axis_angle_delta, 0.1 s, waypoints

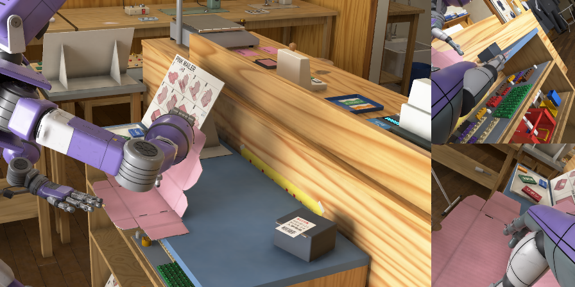R 446 -50 897, -14 -1 -99, 6 100 -2, 77, tips 15 3 125, 21 104 125, 4 87 126, -12 85 121. L 227 27 754, 34 -35 -87, -60 64 -49, 28, tips 55 -104 74, 26 -141 100, 4 -153 102, -18 -147 95. Base. Camera -124 -1613 1670, 41 83 -37, 90 -43 3

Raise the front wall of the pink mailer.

right position: 0.0 4.0 -5.6; rotation: 0.17 -0.98 0.13 0.9; gripper: 7.1; thumb: 0.0 0.4 0.0; index: 0.0 0.0 0.0; middle: 0.0 -0.7 0.0; ring: 0.0 -0.7 0.0
left position: -0.2 -0.7 -6.1; rotation: -0.60 -0.57 0.56 5.5; gripper: 3.0; thumb: 0.0 0.1 0.1; index: 0.0 -0.3 -0.4; ring: 0.1 -0.1 -0.1
base: 0.0 0.0 0.0
